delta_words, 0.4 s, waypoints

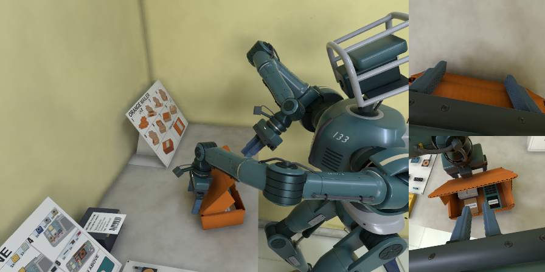R 134 526 721, -68 73 -13, -17 1 98, 20. L -54 684 667, -25 97 -4, -17 0 99, 100. Base. Camera 742, -1 53 85, 100 2 0

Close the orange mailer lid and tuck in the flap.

R left 10 up 13 near 3 tipaway 0 L down 1 tipaway 0 B500500500
